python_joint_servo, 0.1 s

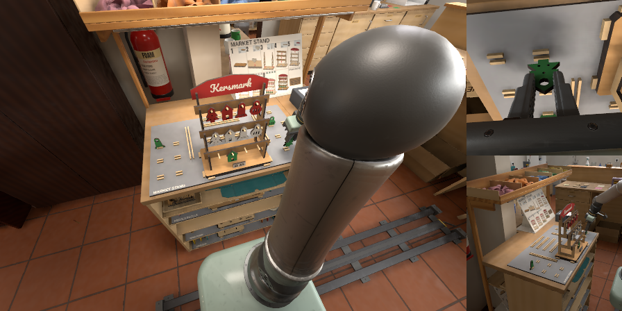R joints -18 5 -55 121 19 45 -49, 405 -218 86, 26 0 -96, 0 100 0, 20. Torso joints 393. Base. Camera 7 129 550, 62 -18 -76, -28 -96 0
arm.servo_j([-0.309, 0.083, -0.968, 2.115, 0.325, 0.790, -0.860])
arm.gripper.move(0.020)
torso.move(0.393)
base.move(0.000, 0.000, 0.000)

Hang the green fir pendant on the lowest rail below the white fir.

arm.servo_j([-0.384, -0.079, -0.936, 2.113, 0.074, 0.886, -0.600])
arm.gripper.move(0.000)
